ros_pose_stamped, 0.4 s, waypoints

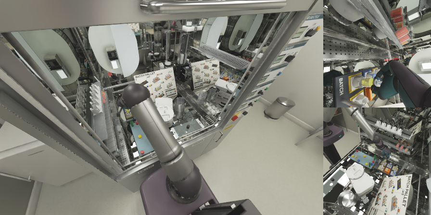R 730 127 113, 29 -34 -90, 76 65 0, 8, tips 16 29 124, 16 60 126, 6 45 63, -10 43 56, -22 42 51. Base. Camera 17 121 784, 63 -29 -72, -42 -91 0
pose: {position: {x: 0.7298, y: 0.1271, z: 0.1130}, orientation: {x: 0.410, y: 0.884, z: -0.095, w: 0.205}}
gripper: {position: 0.0078}
thumb: {thumb_x: 0.0155, thumb_y: 0.0295, thumb_z: 0.1240}
index: {index_x: 0.0163, index_y: 0.0597, index_z: 0.1256}
middle: {middle_x: 0.0064, middle_y: 0.0450, middle_z: 0.0632}
ring: {ring_x: -0.0100, ring_y: 0.0434, ring_z: 0.0558}
little: {little_x: -0.0217, little_y: 0.0417, little_z: 0.0513}
base: {forward: 0.0000, left: 0.0000, turn_left: 0.000}

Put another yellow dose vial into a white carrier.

pose: {position: {x: 0.7299, y: 0.1275, z: 0.1025}, orientation: {x: 0.410, y: 0.883, z: -0.094, w: 0.206}}
gripper: {position: 0.0000}
thumb: {thumb_x: 0.0169, thumb_y: 0.0411, thumb_z: 0.1206}
index: {index_x: 0.0172, index_y: 0.0487, index_z: 0.1216}
middle: {middle_x: 0.0063, middle_y: 0.0444, middle_z: 0.0634}
ring: {ring_x: -0.0103, ring_y: 0.0429, ring_z: 0.0559}
little: {little_x: -0.0213, little_y: 0.0417, little_z: 0.0513}
base: {forward: -0.0001, left: -0.0002, turn_left: 0.000}
